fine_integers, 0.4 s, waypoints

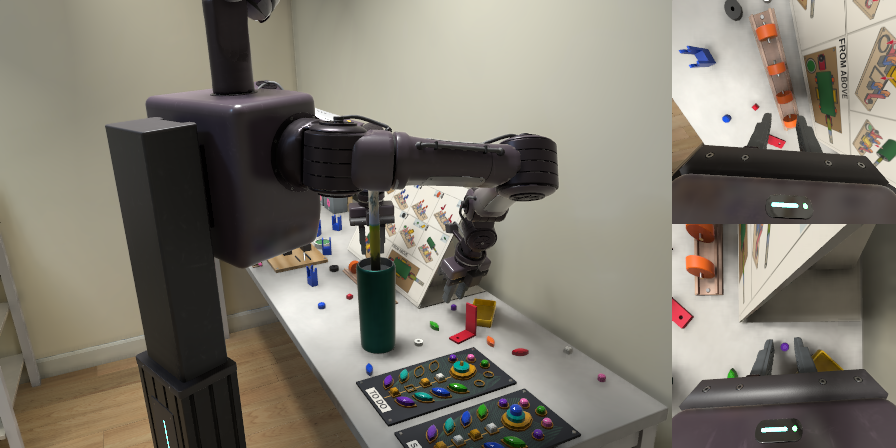R 531 -134 839, 13 38 -92, 95 -31 0, 28. L 476 77 925, 0 0 -100, 74 -67 0, 35. Base. Camera -490 -816 1460, 65 69 -33, 71 -70 -5
53057,-13376,83859,-23141,-16830,-4892,2845,47575,7717,92467,28702,12738,2,3533,0,0,0

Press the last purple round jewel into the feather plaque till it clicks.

53110,-13270,82093,-23044,-16811,-4953,45,47599,7703,92451,28706,12738,1,3533,2,8,4
